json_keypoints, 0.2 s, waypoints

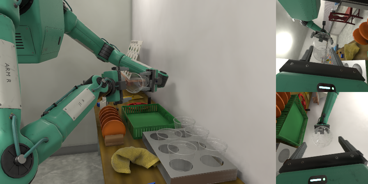R 398 65 272, 57 82 -10, -8 17 98, 110. L 476 175 260, -58 -81 10, -6 -9 -99, 59. Base. Camera 347 -817 452, 11 97 -23, 99 -11 0
{"right": {"points": [329.9, -33.4, 283.8, 402.8, 53.7, 208.2, 392.8, 75.9, 335.9]}, "left": {"points": [545.4, 272.4, 247.1, 473.9, 171.7, 220.4, 478.3, 178.7, 298.9]}, "base": [0.0, 0.0, 0.000]}

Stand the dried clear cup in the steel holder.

{"right": {"points": [349.4, -10.7, 283.0, 420.2, 77.8, 208.2, 411.3, 99.3, 333.0]}, "left": {"points": [545.5, 272.6, 247.0, 474.2, 172.1, 221.7, 478.4, 178.8, 297.4]}, "base": [0.2, 0.1, 0.000]}
